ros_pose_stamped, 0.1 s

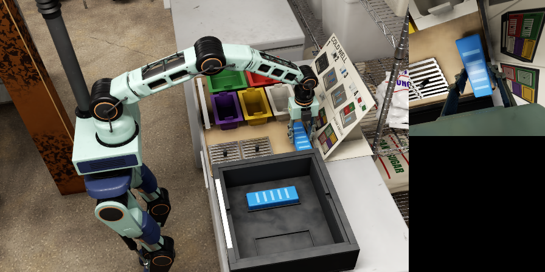R 683 8 47, 0 0 -100, 100 0 0, 55. Base. Camera 289 -1151 1316, 2 70 -72, 99 -12 -9
pose: {position: {x: 0.6833, y: 0.0082, z: 0.0469}, orientation: {x: 0.707, y: 0.707, z: 0.001, w: 0.001}}
gripper: {position: 0.0549}
base: {forward: 0.0000, left: 0.0000, turn_left: 0.000}

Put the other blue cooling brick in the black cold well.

pose: {position: {x: 0.6831, y: 0.0072, z: 0.0889}, orientation: {x: 0.707, y: 0.707, z: 0.001, w: 0.001}}
gripper: {position: 0.0456}
base: {forward: -0.0001, left: 0.0000, turn_left: 0.000}
